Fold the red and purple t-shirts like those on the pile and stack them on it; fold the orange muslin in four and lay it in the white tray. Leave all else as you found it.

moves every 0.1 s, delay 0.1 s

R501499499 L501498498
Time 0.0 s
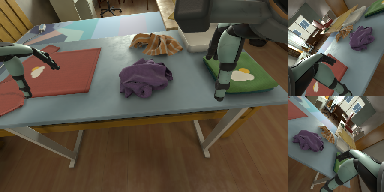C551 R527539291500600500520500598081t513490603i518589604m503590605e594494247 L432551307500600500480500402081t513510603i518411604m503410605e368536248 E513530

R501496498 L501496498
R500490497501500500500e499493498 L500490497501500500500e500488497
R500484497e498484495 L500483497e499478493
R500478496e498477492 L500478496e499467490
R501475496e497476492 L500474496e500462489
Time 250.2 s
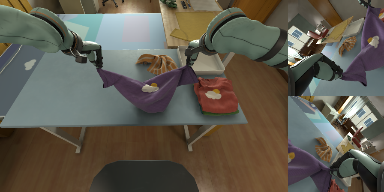C556 R542585343500600500494500600000t512533605i518540605m503537605e611552288 L456585340500600500459500409000t513466605i521459605m503458606e393508278 E500550

hold
hold
hold
hold
R502494499501499500500 L498494499500501499500
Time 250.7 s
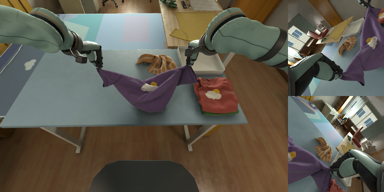C556 R542585343500600500494500600000t512533605i518540605m503537605e611552288 L456585340500600500459500409000t513466605i521459605m503458606e393508278 E500550

R504489499501498500500 L496489500501502499500
R505484500502497500500 L494484501502503499500e497494492
R507479501502496500500 L493480502502505499500e496493490
R508475501503495501500 L492475502502506499500e493497489
R509472501503495501500 L491472503502506499500
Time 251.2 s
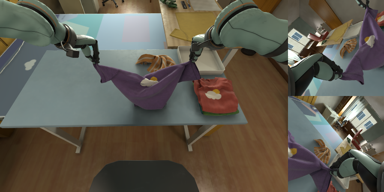C556 R545577344500600503489497599000t512533605i518540605m503537605e614548285 L454578341502600502453503412000t513466605i521459605m503458606e390505273 E500550

R509470502503494500500 L490471503503506499500
R509470502503494500500 L490470503503506498500t502482494
R509471501503495501500 L491470504503506498500
R508471501503495501500 L491471503502506498500
R508470502503495500500 L491471503502506498500
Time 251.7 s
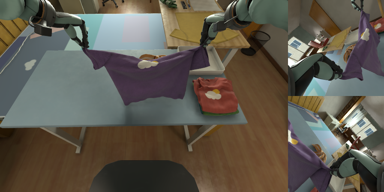C556 R550562345498600508479491597000t512533605i518540605m503537605e617542281 L449562344505600507443509418000t513466606i521458605m503457606e385507266 E500550

R508470502504495501500 L492470503503507498500
R508470502504495501500 L492470503503506498500m501507497
R507471501503495501500m502491494 L492471503502506498500
R506473501503495501500 L492474503502506498500
R505476501503496501500 L493477503502505499500
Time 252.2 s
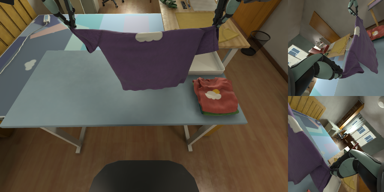C556 R554547347495599514469485594000t512533605i518540605m503537605e618537279 L444547346510599511434515426000t513465606i521458605m503458606e383508264 E500550

R504482501502497500500 L495482502502503499500
R503488500501498500500 L497488501501502499500
R501493499 L499493500
L500497499500501500500
hold
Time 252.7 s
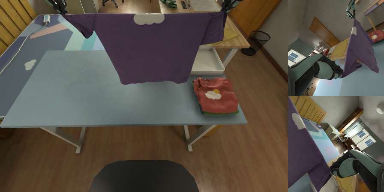C556 R555540348494599516466483592000t512533605i518540605m503537605e618535279 L442540347512598512431517430000t513465606i521458605m503458606e383508264 E500550

hold
L500498498
hold
hold
L499498499
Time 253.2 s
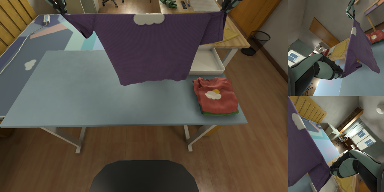C556 R555540348494599516466483592000t512533605i518540605m503537605e618536279 L442540347512598512431517430000t513465606i521458605m503458606e383508264 E500550

hold
hold
hold
hold
hold
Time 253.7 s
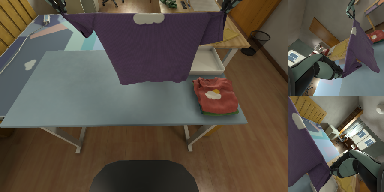C556 R555540348494599516466483592000t512533605i518540605m503537605e618536279 L442540347512599512431517430000t513465606i521458605m503458606e383508264 E500550

hold
hold
hold
hold
hold
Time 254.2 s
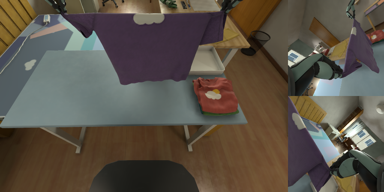C556 R555540348494599516466483592000t512533605i518540605m503537605e618536279 L442540347512598512431517430000t513465606i521458605m503458606e383508264 E500550

hold
hold
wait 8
R499499500 L501501499
R498500501 L501503501e503498503
R497501502 L501504502
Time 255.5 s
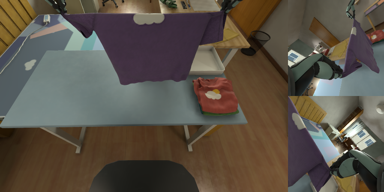C556 R555540348494599516466483592000t512533605i518540605m503537605e618536280 L442541347512599512431517430000t513465606i521458605m503458606e383508264 E500550

R497501502 L501504501
R498500500 L501502500
hold
hold
hold
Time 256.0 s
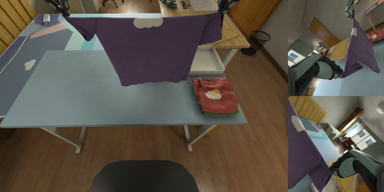C556 R554541349494599516466483592000t512533605i518540605m503537605e617536281 L443543348512599512431517430000t513465606i521458605m503458606e383508265 E500550

B500501500
R500499499 B502506500
B505515500
B508526501
B511536501
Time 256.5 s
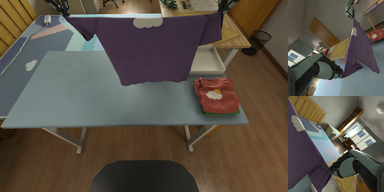C556 R553541349493598516466482592000t512533605i518540605m503537605e612536282 L442542348512599512431517430000t513465606i521458605m503458606e379508266 E500550

B514545501
B517552501
B518558501
B519561501
B520562502
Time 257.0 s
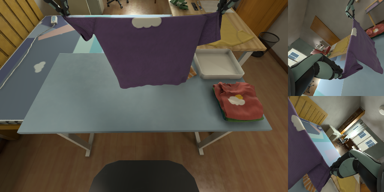C556 R554541349494599516466483592000t512533605i518540605m503537605e613536282 L443543348512599512431517430000t513465606i521458605m503458606e380508266 E500550

B520562502
B519560501
B517555501
B515548501
B513541501
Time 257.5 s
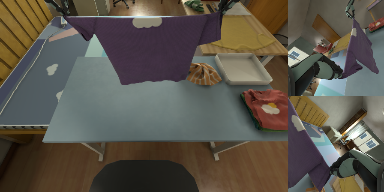C556 R554541349495599516466483592000t512533605i518540605m503537605e616536281 L443543348513598512431517430000t513465606i521458605m503458606e382508265 E500550

B510532501
B507521501
B503510500
hold
hold
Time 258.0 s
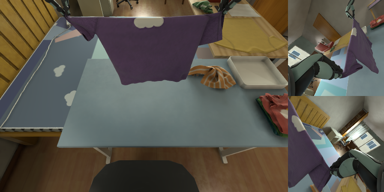C556 R555541349494599516466483592000t512533605i518540605m503537605e619536279 L444543348513598512431517430000t513465606i521458605m503458606e385508264 E500550

hold
hold
hold
hold
hold
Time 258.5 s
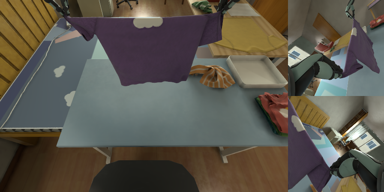C556 R554541349494599516466483592000t512533605i518540605m503537605e617536281 L443543348512598512431517430000t513465606i521458605m503458606e383508265 E500550

hold
hold
hold
hold
hold
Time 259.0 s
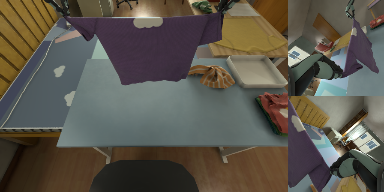C556 R554541349494598516466483592000t512533605i518540605m503537605e617536281 L443542348512599512431517430000t513465606i521458605m503458606e383508265 E500550

hold
hold
hold
hold
hold
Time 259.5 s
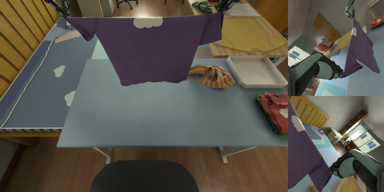C556 R554541349494599516466483592000t512533605i518540605m503537605e617536281 L443543348512599512431517430000t513465606i521458605m503458606e383508265 E500550

hold
hold
hold
hold
hold
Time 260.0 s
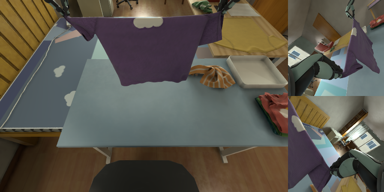C556 R554541349494599516466483592000t512533605i518540605m503537605e617536281 L443543348512599512431517430000t513465606i521458605m503458606e383508265 E500550

hold
hold
hold
R500499504 L500499504
R500501509501500500500 L500500510501499499500
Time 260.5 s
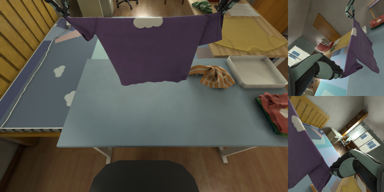C556 R554541349494598516466483592000t512533605i518540605m503537605e617536281 L443543349512598512431517430000t513465606i521458605m503458606e384508266 E500550

R500503516502500501500 L499501517502499499500
R499504521503500501500 L499501522502499498500
R499505525504500501500 L499503527503498498500
R499507528504500501500 L499504529504498498500t502479492i495513494m501508496
R500509528504501502500 L499506529504498498500t502476490i494515493
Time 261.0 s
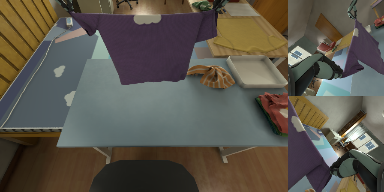C556 R553544361493598520466478591000t512533605i518540605m503537605e612541287 L442544361515598516433522429000t513465606i521458605m503458606e388511274 E500550

R500511527504501502500 L499507528503497497500t503473488i495517492m501510495
R500512525505500501500 L499508527503497497500t504471486i497520490m501511494
R500512525505500501500 L499508525504498498500t505468484i496521489
R500513524504501501500 L500509524504498498500t505466483i496522488m502512493e509518518
R500514523504501501500 L500510524504498498500e509522519
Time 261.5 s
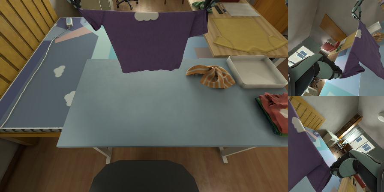C556 R553551376490596526467472590000t512533605i518540605m503537605e606548292 L442549376519596521437528428000t512465605i519458605m506458606e393517284 E500550

R500516524504500501500 L499511525503498498500e512522520
R501517525504500501500 L500512525503498498500t505467483e514523521
R501520525504500501500 L501515525503498498500
R501522523504500501500 L500517523503498498500
R501523518503500501500 L500518518503498498500e513524514
